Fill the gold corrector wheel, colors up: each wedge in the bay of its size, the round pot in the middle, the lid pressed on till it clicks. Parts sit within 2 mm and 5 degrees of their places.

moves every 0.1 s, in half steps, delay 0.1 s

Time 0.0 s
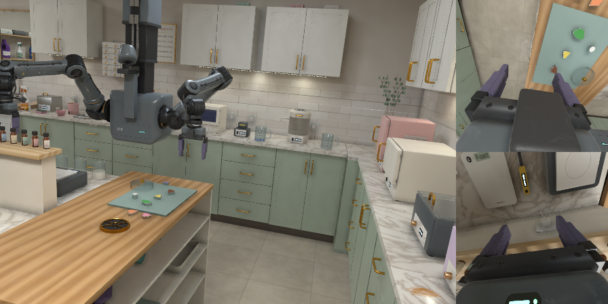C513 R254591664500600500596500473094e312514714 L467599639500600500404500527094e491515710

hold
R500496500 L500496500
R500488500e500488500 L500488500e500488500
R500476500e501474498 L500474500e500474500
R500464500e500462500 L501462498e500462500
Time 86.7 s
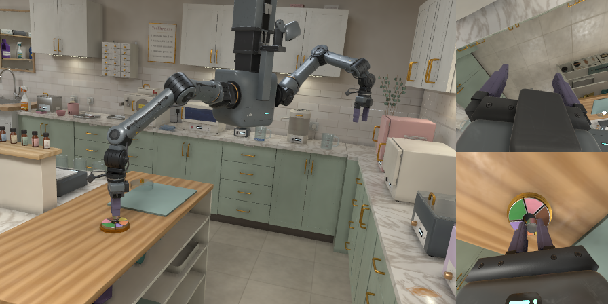C513 R403644575500600500460500592022e455524600 L681558740500600500429500429094e631474796

R499512497
R500508500
R500504500
hold
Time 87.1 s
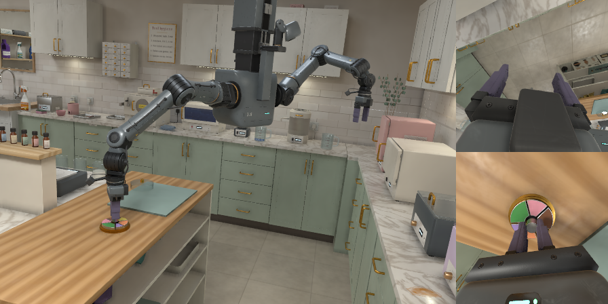C513 R403646575500600500460500592022e454525600 L681558740500600500429500429094e631474796

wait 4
R501502498
hold
R500504500
R500508500
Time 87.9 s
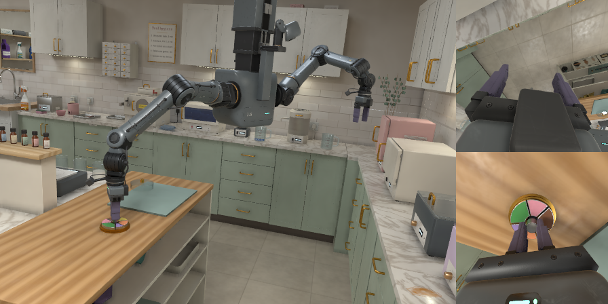C513 R403646574500600500460500592022e454525601 L681558740500600500429500429094e631474796

R500510500
R500510500
R500508500
R500508500
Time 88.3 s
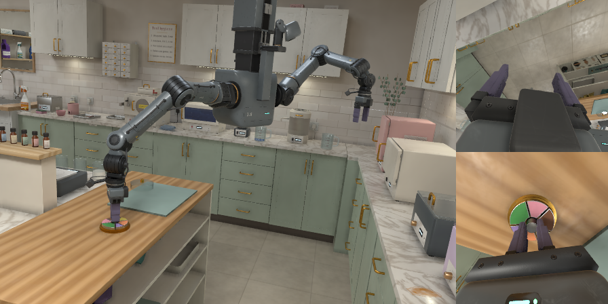C513 R403648574500600500460500592022e453526601 L681558740500600500429500429094e631474796

R500508500
R500506500
R500504500
hold
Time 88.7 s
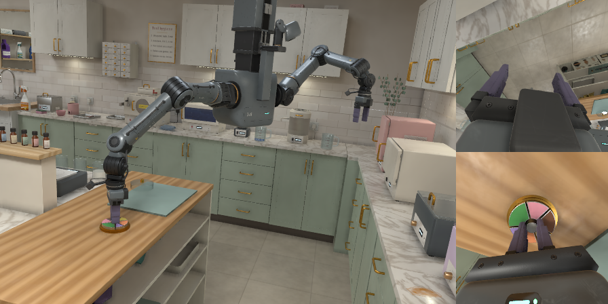C513 R403650574500600500460500592022e452527601 L681558740500600500429500429094e631474796

R500502500
hold
hold
R500502500500500500510
R500502500500500500507
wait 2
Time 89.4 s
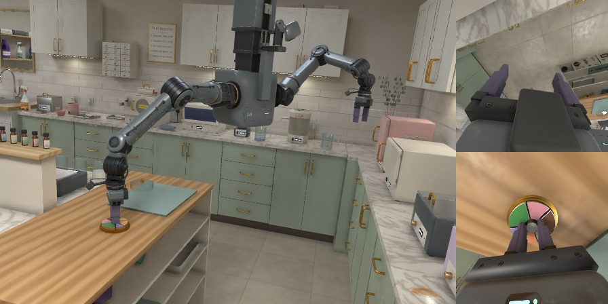C513 R403650574500600500460500592032e452527601 L681558740500600500429500429094e631474796

R500494500
R501482503
R501466514
R500448534
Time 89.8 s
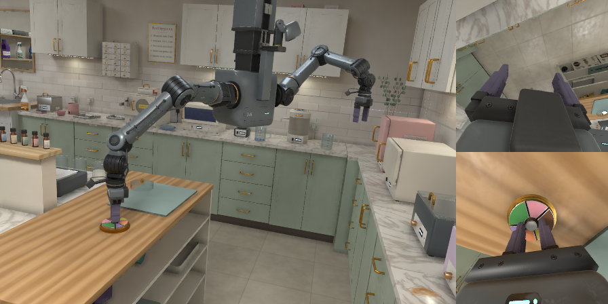C513 R403644577500600500460500592029e454525600 L681558740500600500429500429094e631474796

R499442561500500500509
R500450589e534470491
R502468610e524488493
R501488621e508498498
